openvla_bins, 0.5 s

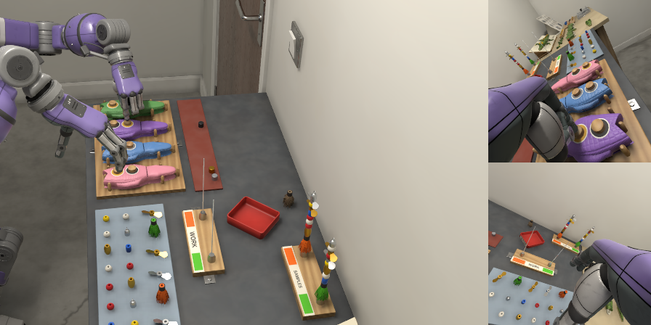R -288 -14 1207, -6 76 65, 100 9 -2, 96, tips 15 -12 123, 21 106 124, 4 106 125, -13 107 122. L -307 -123 1695, 0 84 54, -45 -49 75, 0, tips 21 -44 80, 18 -47 124, 6 -43 75, -10 -40 66. Base. Camera 1088, 6 -76 -65

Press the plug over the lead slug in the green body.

128 128 128 128 128 128 255 128 128 128 128 128 128 128 128 128 128 128 128 103 134 128 128 128 128 0 128 128 128 128 128 128 128 128 128 128 128 128 128 128 128
